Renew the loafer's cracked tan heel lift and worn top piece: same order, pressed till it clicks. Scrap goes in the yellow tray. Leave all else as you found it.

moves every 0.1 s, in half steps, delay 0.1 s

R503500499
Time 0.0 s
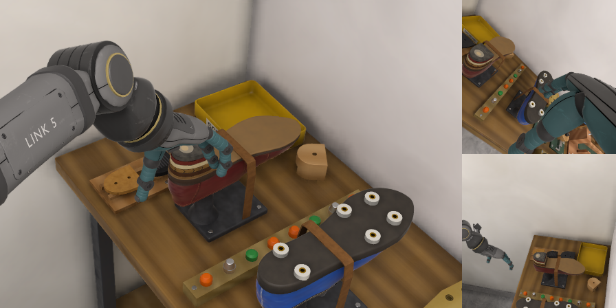C542 R493655408500600500584500554081t513490603i518589604m503590605e442603319

B502503501
B506512502
B511525504
B516537507
B521547509
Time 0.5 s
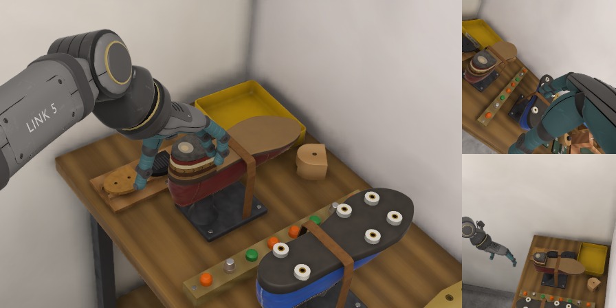C542 R491655418500600500584500555081t513490603i518589604m503590605e441603329

B524554510
B526558511
B527560512
B527559512
B525555510
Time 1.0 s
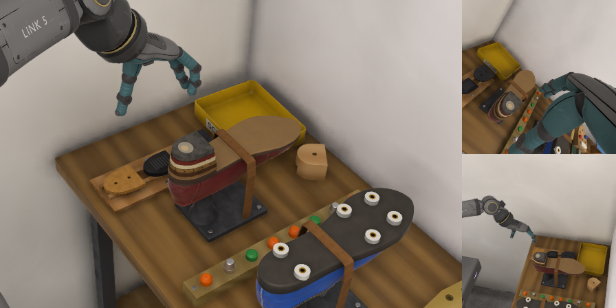C542 R481655452500600500581500558081t513490603i518589604m503590605e435603361

R501498498 B521548509
B517539507
B512528506
B507516503
hold
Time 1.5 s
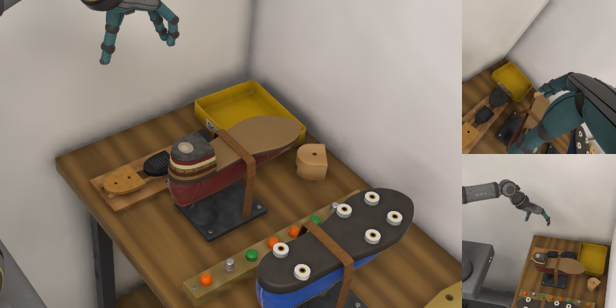C542 R475655474500600500580500560081t513490603i518589604m503590605e431603381

hold
hold
hold
hold
hold
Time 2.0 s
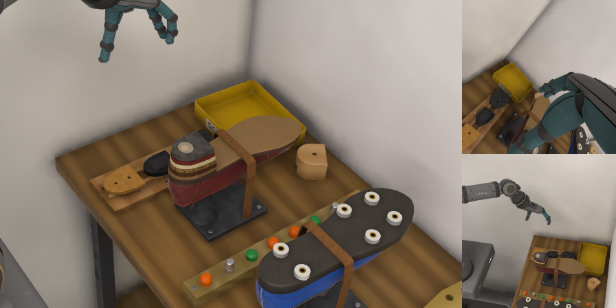C542 R475655473500600500580500560081t513490603i518589604m503590605e431603381

hold
R505500496
R514506483499500502500
R535514456495498504500
R556524424493496507500e483502472
R572532394494496508500e469504464
R577536373497496508500e454506461
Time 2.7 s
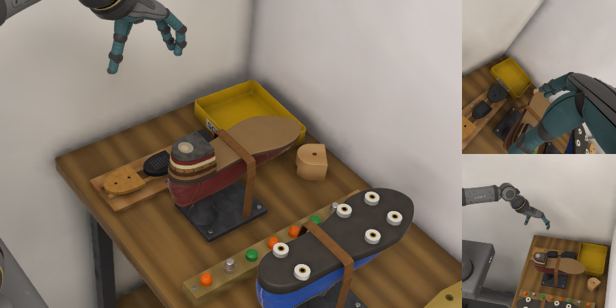C542 R481658464497600497579504561081t513490603i518589604m503590605e428603376

R574538359e444508465
R567536359503500499500e439512473
R555532368503502495500e438514485
R542528388506504492500e443514495
R528520415503504492500e454512500
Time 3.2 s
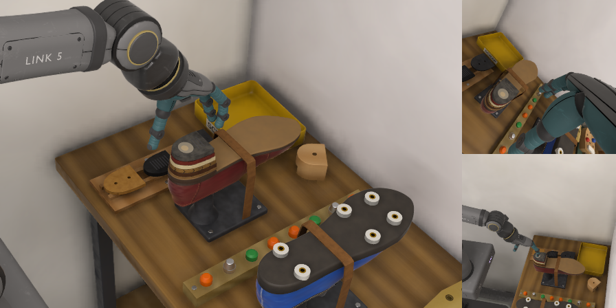C542 R495666435496600499579503562081t513490603i518589604m503590605e415606371

R516514448502502494500e471508504
R507506476e486504503
R503502492498500499500
hold
hold
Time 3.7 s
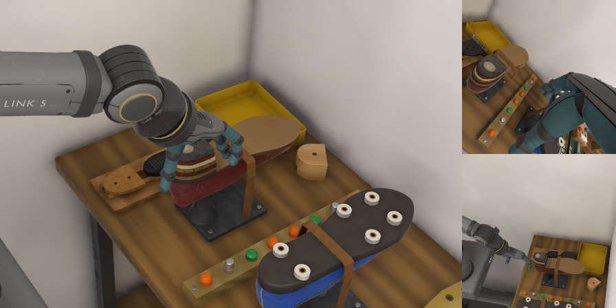C542 R498668426500600500580500561081t513490603i518589604m503590605e411607371

hold
hold
hold
R504500501
hold
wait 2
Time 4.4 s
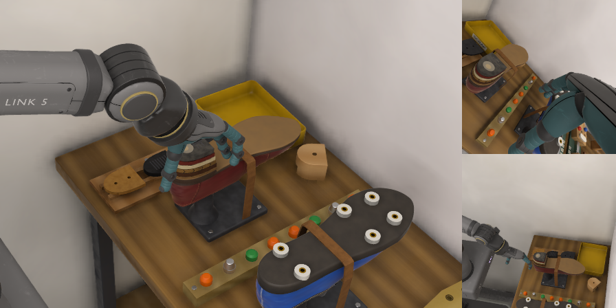C542 R498668426500600500580500560081t513490603i518589604m503590605e412607371

R502500504
R500508522
R497516547
R494530576500502500500
R493536599
R490542611
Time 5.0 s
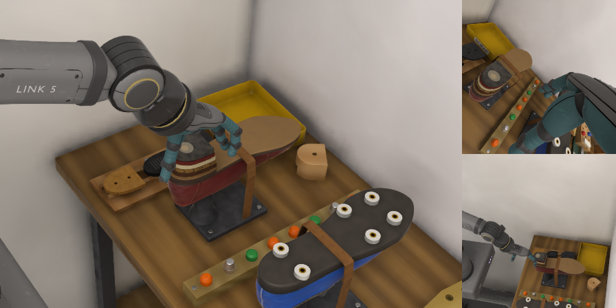C542 R497673437500600499580500560081t513490603i518589604m503590605e417605376

R490540611
R490534593
R494524569
R497514539
hold
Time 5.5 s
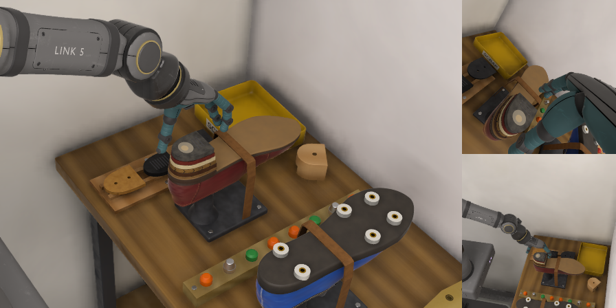C542 R495680456500600500580500560081t513490603i518589604m503590605e428603384

hold
hold
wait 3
R502500497500502500500
hold
hold
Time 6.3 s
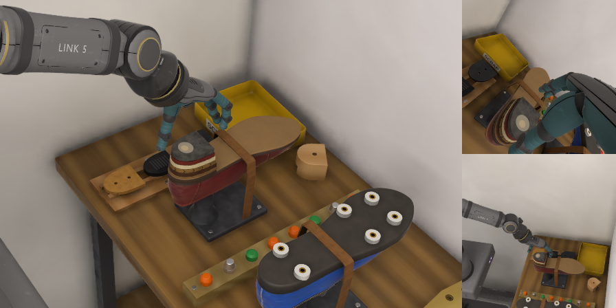C542 R495680456500600500581500559081t513490603i518589604m503590605e428603384

hold
R501512498t500502501i500498501m500497500
R499524497t500508501i500492501m500492500
R498532496t500511501i500489501m500488500
R498532496500498500500t500507500i500495500m500495500
R499520497t500505500i500496500m500495500
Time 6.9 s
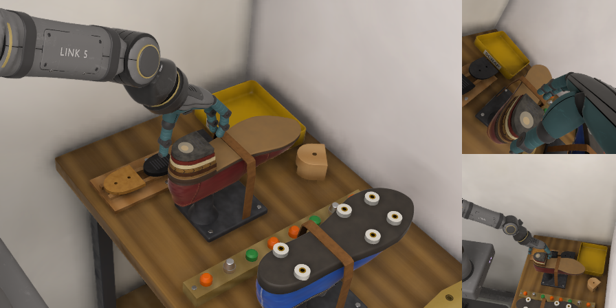C542 R495684456500600500581500559070t513498605i518580606m503581605e429603385

R501510498t500504500i500497500
Rt500513501i500491501m500494500
Rt500503500i500499500m500499500
Rt500498500
Rt500497499i500500499m500497500
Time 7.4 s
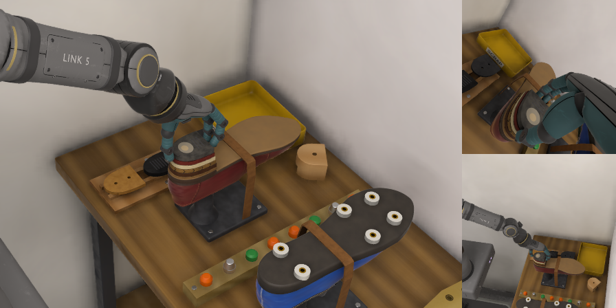C542 R495686456500600500580500560057t513506605i518575606m503576605e430603385

Ri500497500m500495500
Rt500499500i500496500
Ri500495500m500495500
Rm500495500
Rt500501500i500501500m500499500
Rt500512500i500494500m500497499
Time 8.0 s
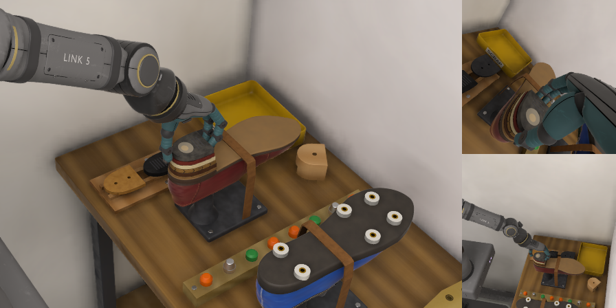C542 R495686456500600500580500560057t513503605i518572605m504571605e430603385

Rt501527497i500485498m500493498
Rt503539491i499475496m500487498
Rt503540489i499473495m500486497
Rt504541487i499471493m500482496
R501496498
R501492498
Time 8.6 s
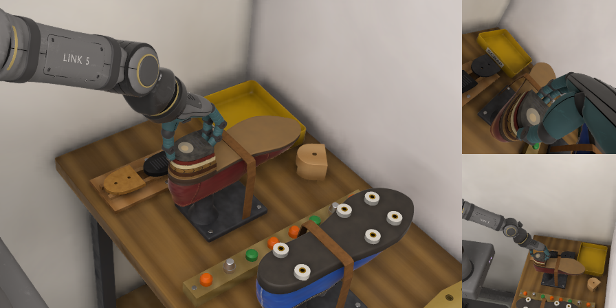C542 R495686456500600500580500560049t513509605i517570605m503570605e429603385

R501488498
R501484498
R501478498
R502480501
R502478501t502541486i500471493
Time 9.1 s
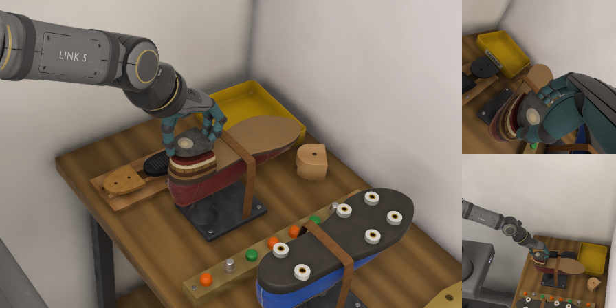C542 R495682456500600500580500560049t514509605i517570605m503570605e428603384

R502480501
R503484499
hold
R501498498
hold
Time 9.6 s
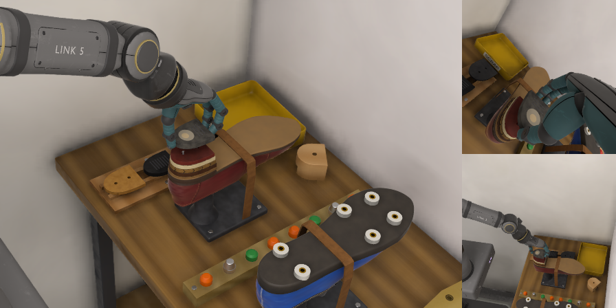C542 R495680456500600500580500560049t512509605i518569605m503570605e427603384

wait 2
R507502522t503539489i499474494m501484497
R511504548t502532492i499478496m501487498
R518508580t502528494i499481497m501488498
R521510601t501525495i500483497m500489498
R528516616t501523496i500484498m500490498
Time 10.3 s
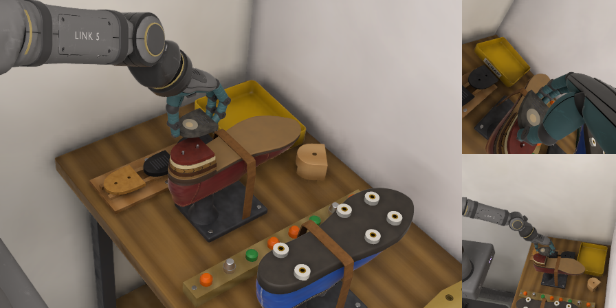C542 R497681467500600499580500560049t512508604i518569605m504570605e439604389

R533522622t501522497i500486498
R543534619t501521497m500491498
R550544611t502520498i499487499
R559558598t502520498i499488499m500492499
R566566588t502520498i499489499
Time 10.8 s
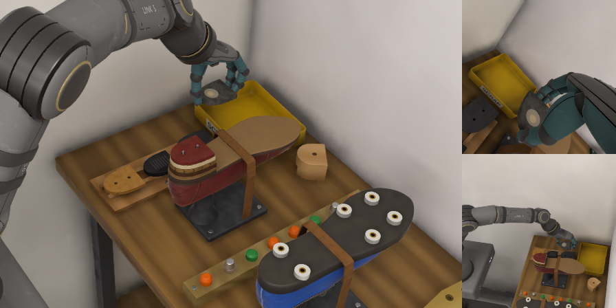C542 R506689493500600500580501559050t512507604i518569605m504570605e461616405

R573574578t502519498m500493499
R573580571
R566588559
R555594547t501519498
R536598529
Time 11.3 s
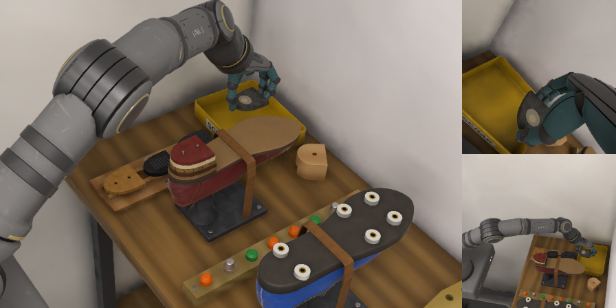C542 R521707508499600500581501559050t513507605i518569605m504570605e472637421

R519596515
R507582504
R502564501
R503536499
R500516500
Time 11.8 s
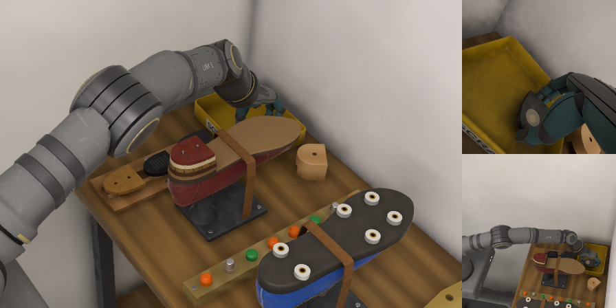C542 R523724510500600500580500559050t513507605i518569605m504570605e473648426

hold
hold
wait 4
R499496497
hold
hold
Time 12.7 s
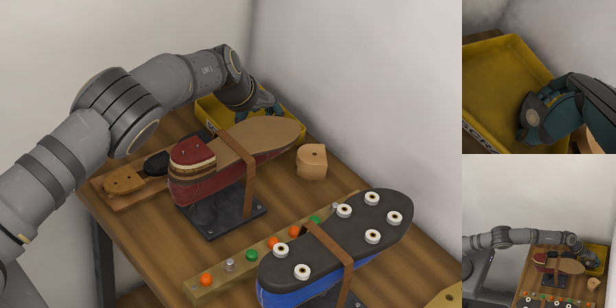C542 R523724510500600500580500560050t513507605i518569605m504570605e473647426

hold
R500500500t500514499i500492499m500495499
R500502500t500505500i500497500m500498500
Rt500499500i500501500m500501500
R501500498t500499500i500501500m500501500
Rt500499500i500502500m500502500
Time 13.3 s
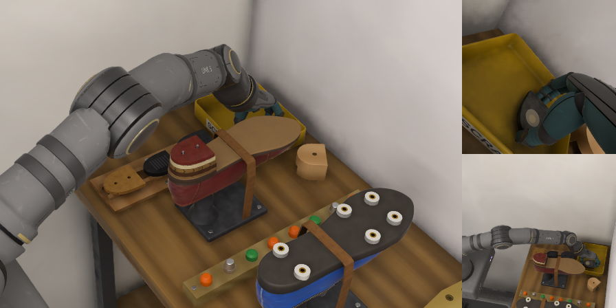C542 R523725510500600500580500560054t513505605i518571605m504571605e473648426

Rt500498500i500502500m500503500
Rt500495500i500507500m500506500
R501494498t500494500i500508500m500507500
R501476498t500496500m500506500e506492492
R501454498
R499422497
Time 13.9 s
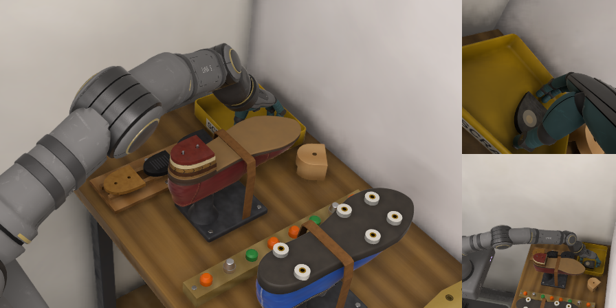C542 R523722510500600500580500559067t513499605i518579606m503579606e474646425

R494400491
R478390475
R462396457
R447406440
R437416428
